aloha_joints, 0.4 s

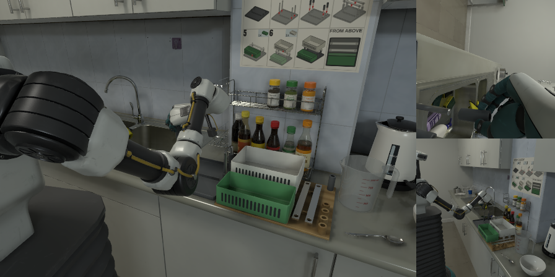R joints 43 12 85 68 -95 -109, 621 -139 1033, 66 36 -66, -42 90 7, 13, tips 15 34 125, 21 61 125, 4 63 126, -12 56 122, -28 58 110. Torso joints 379. Base. Camera -266 -457 1376, 90 21 -38, 22 -98 -1
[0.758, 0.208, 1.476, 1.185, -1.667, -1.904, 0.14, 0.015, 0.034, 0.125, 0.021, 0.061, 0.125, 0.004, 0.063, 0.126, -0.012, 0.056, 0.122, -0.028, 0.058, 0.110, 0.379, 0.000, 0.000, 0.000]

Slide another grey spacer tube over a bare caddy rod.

[0.828, 0.172, 1.387, 1.093, -1.768, -1.856, 0.00, 0.013, 0.042, 0.123, 0.021, 0.058, 0.125, 0.005, 0.057, 0.123, -0.012, 0.056, 0.122, -0.028, 0.058, 0.110, 0.379, 0.000, 0.000, 0.000]
